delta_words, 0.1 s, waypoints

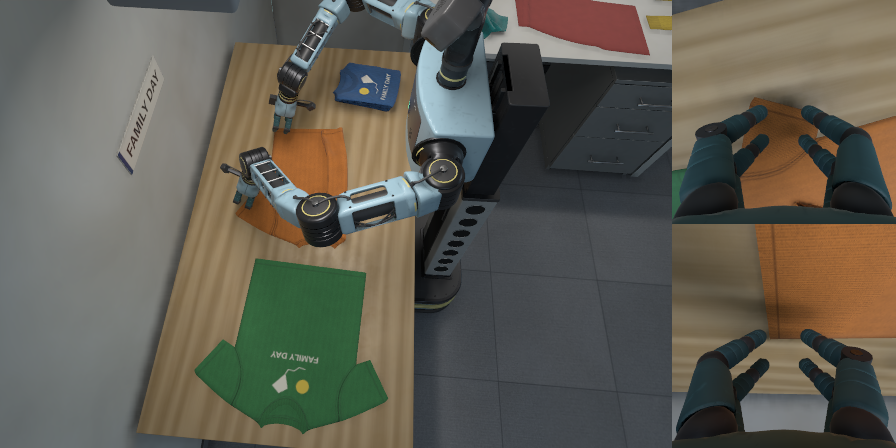R -184 1199 961, -26 97 1, -3 0 -100, 35, tips 19 -26 131, 19 25 131, -19 25 131, -19 -25 131. L -270 1198 686, -26 96 9, 33 0 94, 34, tips 19 25 131, 19 -25 131, -19 -25 131, -19 25 131. Base. Camera 2039, 0 90 44, 100 0 0

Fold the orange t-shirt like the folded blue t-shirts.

R left 19 down 6 near 4 tipaway 0t500500500i500500500m500500500r500500500 L left 16 down 5 tipnear 1 cw 5 tipright 2 open 1t500500501i500500500m500500500r500500500 B500500500
